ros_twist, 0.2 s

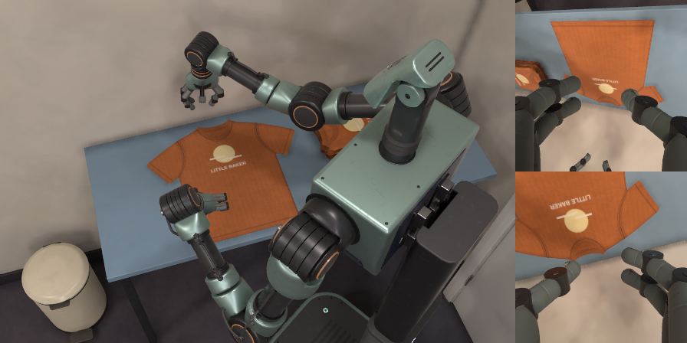R 674 -66 314, 12 -2 -99, 66 74 7, 39, tips 0 -29 146, 12 27 147, -12 27 147. L 414 169 314, 16 -48 -86, 64 71 -28, 39, tips 0 28 146, 12 -27 147, -12 -27 147. Base. Camera -167 653 1616, 36 -42 -84, -75 -66 1

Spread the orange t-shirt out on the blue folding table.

right_twist: {linear: {x: 0.001, y: -0.002, z: -0.001}, angular: {x: 0.00, y: 0.00, z: 0.00}}
right_gripper: {position: 0.040}
right_thumb: {thumb_x: 0.000, thumb_y: 0.000, thumb_z: 0.000}
right_index: {index_x: 0.000, index_y: 0.000, index_z: 0.000}
right_middle: {middle_x: 0.000, middle_y: 0.000, middle_z: 0.000}
left_twist: {linear: {x: 0.001, y: -0.002, z: 0.000}, angular: {x: 0.00, y: 0.00, z: 0.00}}
left_gripper: {position: 0.039}
left_thumb: {thumb_x: 0.000, thumb_y: 0.000, thumb_z: 0.000}
left_index: {index_x: 0.000, index_y: 0.000, index_z: 0.000}
left_middle: {middle_x: 0.000, middle_y: 0.000, middle_z: 0.000}
cmd_vel: {linear: {x: 0.129, y: -0.254}, angular: {z: 0.31}}
